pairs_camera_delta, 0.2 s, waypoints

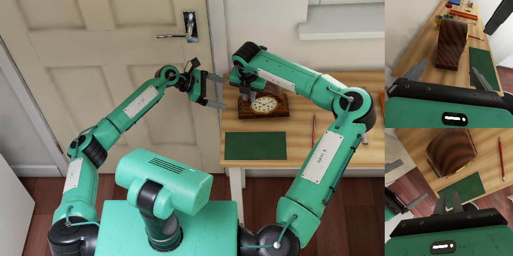R 186 -102 1761, 11 52 85, 93 26 -28, 16. L 105 -121 1870, 91 24 32, -1 81 -59, 106. Camera 1540, -11 -59 -80

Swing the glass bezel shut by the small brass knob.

R: position x=+0 y=-4 z=-7 rotation rx=-0.2 ry=+0.0 rz=+0.0 | L: position x=-6 y=-4 z=-5 rotation rx=-0.1 ry=+0.1 rz=+0.1
